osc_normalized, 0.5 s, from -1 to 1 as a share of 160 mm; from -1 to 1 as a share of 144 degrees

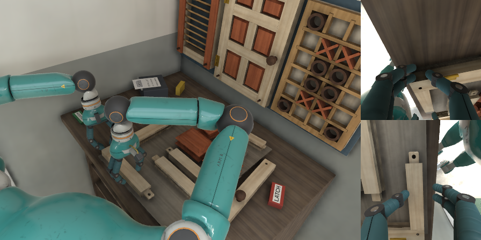R 336 -3 68, -5 -8 -100, -84 54 0, 47, tips 0 -32 145, 12 31 147, -12 31 147. L 457 136 35, -17 -29 -94, 67 -73 10, 18, tips 0 18 145, 12 -17 147, -12 -17 147. Base. Camera -155 -243 742, 75 14 -65, 24 -97 6

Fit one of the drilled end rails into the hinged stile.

[0.291, 0.302, -0.001, 0.026, -0.019, -0.004, 0.26, 0.000, 0.000, 0.000, 0.000, 0.000, 0.000, 0.000, 0.000, 0.000, 0.000, 0.000, 0.000, 0.000, 0.000, 0.000, 0.70, 0.000, 0.000, 0.000, 0.000, 0.000, 0.000, 0.000, 0.000, 0.000, 0.000, 0.000, 0.000]
